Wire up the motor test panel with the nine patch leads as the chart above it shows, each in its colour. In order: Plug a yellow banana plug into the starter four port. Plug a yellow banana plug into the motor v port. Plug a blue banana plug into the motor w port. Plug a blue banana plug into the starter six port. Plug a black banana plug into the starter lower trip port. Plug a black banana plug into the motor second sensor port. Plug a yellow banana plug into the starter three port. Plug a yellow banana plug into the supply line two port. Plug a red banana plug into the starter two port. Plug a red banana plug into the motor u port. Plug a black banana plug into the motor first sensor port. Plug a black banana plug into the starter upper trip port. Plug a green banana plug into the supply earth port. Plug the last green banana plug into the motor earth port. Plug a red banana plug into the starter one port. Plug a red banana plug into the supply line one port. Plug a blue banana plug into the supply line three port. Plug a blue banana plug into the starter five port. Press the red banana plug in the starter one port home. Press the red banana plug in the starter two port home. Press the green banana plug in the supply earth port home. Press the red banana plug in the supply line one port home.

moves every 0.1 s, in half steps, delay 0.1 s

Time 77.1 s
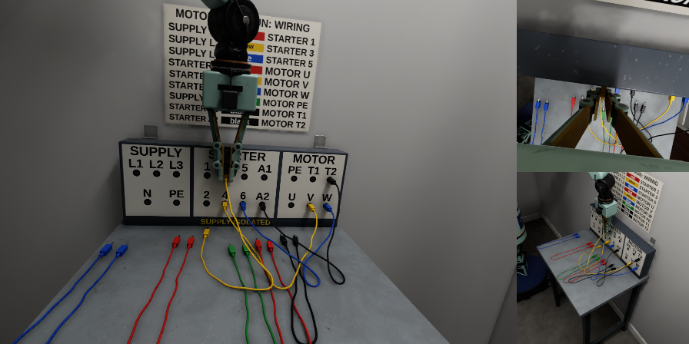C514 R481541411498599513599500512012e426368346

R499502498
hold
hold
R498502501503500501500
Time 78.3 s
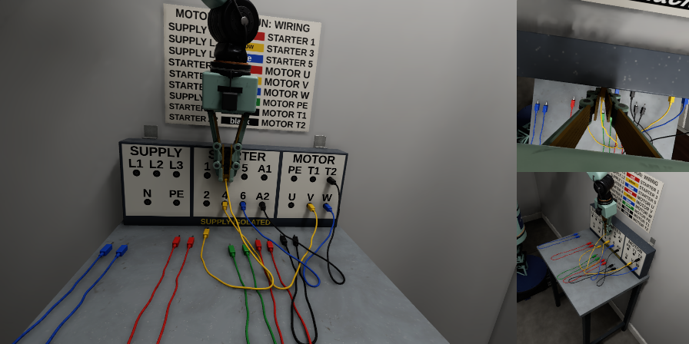C514 R480541411498599516599500512012e426368345

hold
hold
R499500498498500501510
R499500498
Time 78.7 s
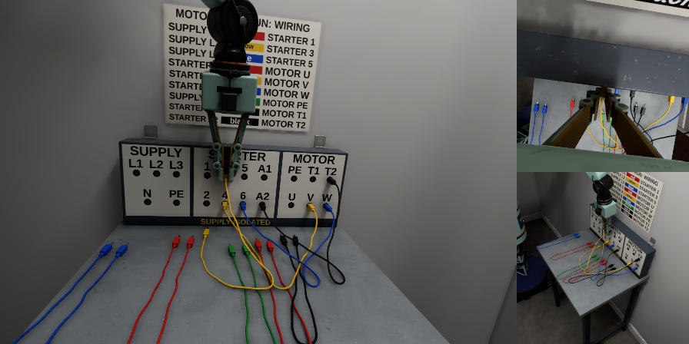C514 R480541411499599517599500511012e426367345

hold
hold
hold
hold
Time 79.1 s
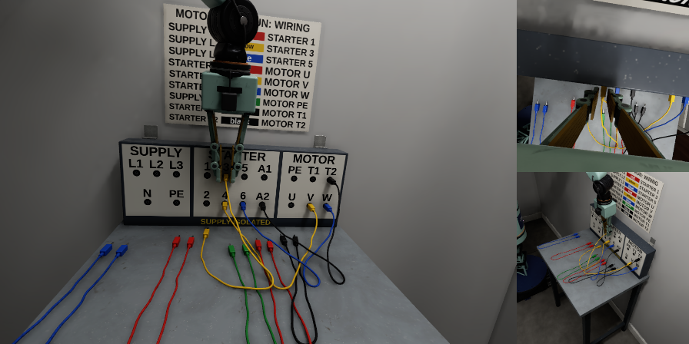C514 R480541411498599517599500511022e426367345

R501490497
R500474496
R495464489
R485466484
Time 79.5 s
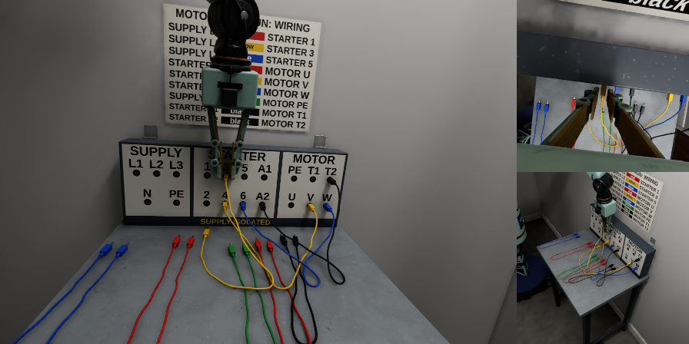C514 R480537410498599517599500511022e425365342

R473478476498502501500
R459492467496504500500
R458516465496506500500
R465548471496504500500
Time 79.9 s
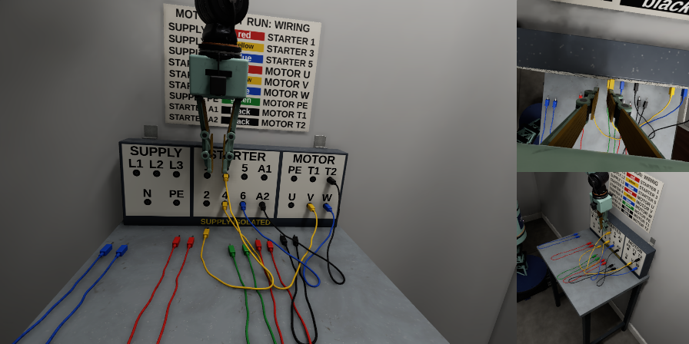C514 R473535404499599516600499509022e420360340

R478576483496502502500
R488596492
R495598498
R500590500
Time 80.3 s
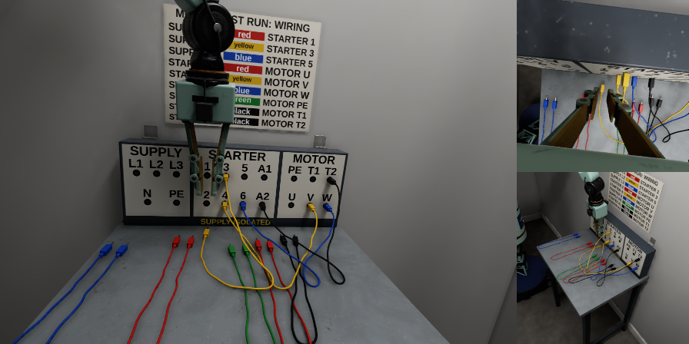C514 R470553401499599514600500508022e426369346

R500576500
R500570500
R500560500
R500544500
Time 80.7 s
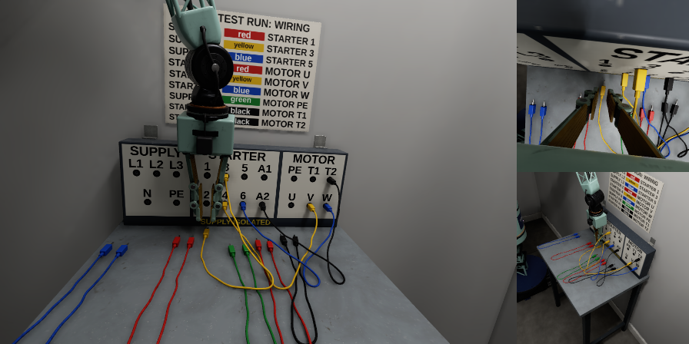C514 R470569402498599514600500508022e433379353

R500526500
R499516498
R500510500
hold
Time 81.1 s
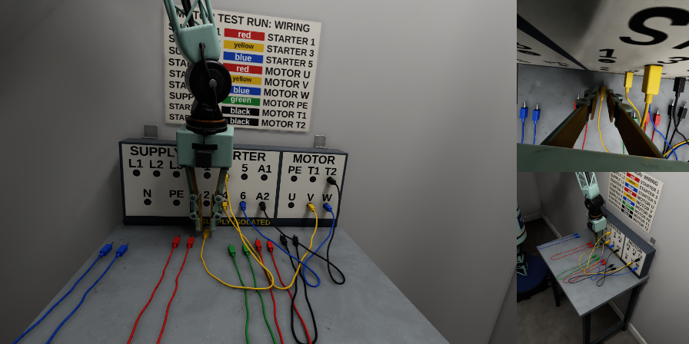C514 R470572401499599514600500508022e434382354

hold
hold
R500508500500502500500
R500516500
R500522500500502500500
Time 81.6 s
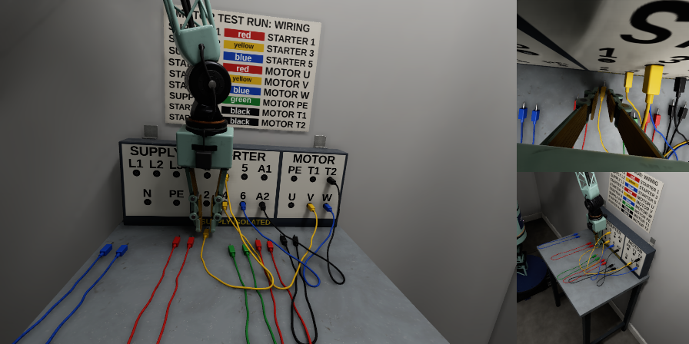C514 R470573401499599514600500507022e435383355

R499520498500502500500
R499514498
R500510500
hold
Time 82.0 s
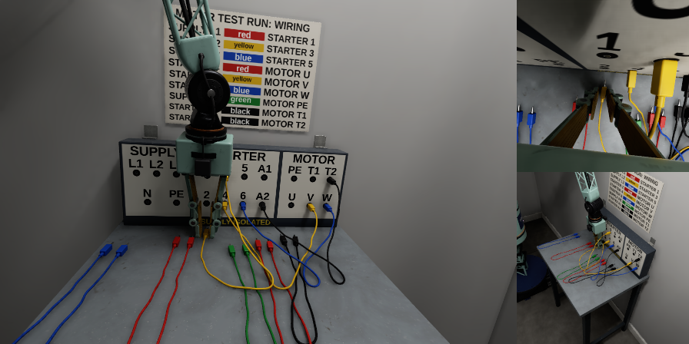C514 R470577401499599514600500506022e436385356

hold
hold
R500502500500500500490
R500502500500500500490
R500502500500500500490
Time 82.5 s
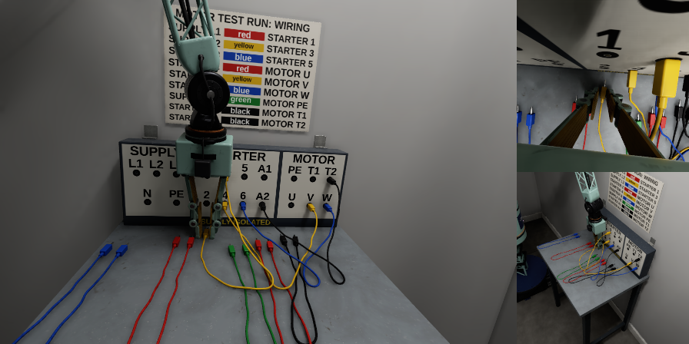C514 R470577401499599514600500506019e436385356

R500500500500500500487
hold
hold
hold
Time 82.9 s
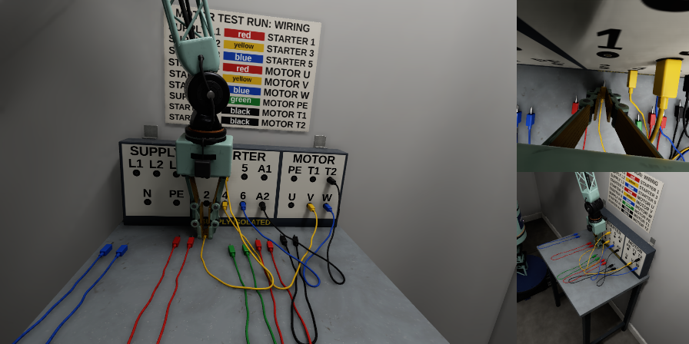C514 R470577401499599514600500506012e436385356

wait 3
R496482500
R486462497
R465438493500498500500
R447430491500496500500
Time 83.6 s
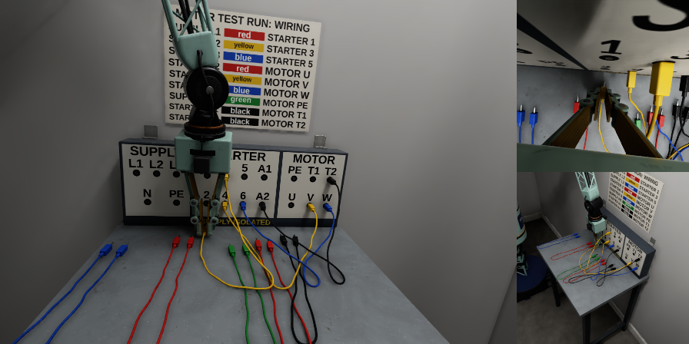C514 R468572401499599514600500506012e432379354

R431424489498496501500
R424422488499494503500
R419426487497494503500
R419428487498494505500
